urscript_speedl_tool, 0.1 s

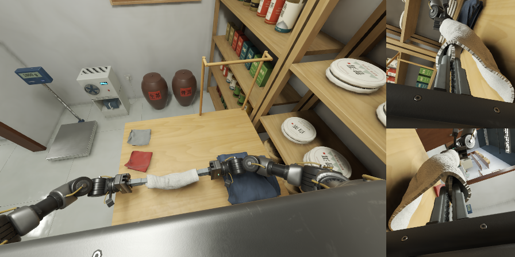R 12 684 221, -99 4 -16, -6 -99 13, 7. L -223 684 186, 99 4 14, -2 99 -15, 5. Base. Head -9 54. Camera 1623, 0 81 58, 100 0 0

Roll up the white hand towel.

speedl(in_tool([-0.013, 0.023, -0.001, 0.02, -0.01, 0.68]), a=5) # right
rq_move(245) # right
speedl(in_tool([-0.006, -0.026, 0.002, 0.11, -0.02, -0.67]), a=5) # left
rq_move(249) # left
set_base([0.000, 0.000, 0.00])
set_head([0.00, 0.00])
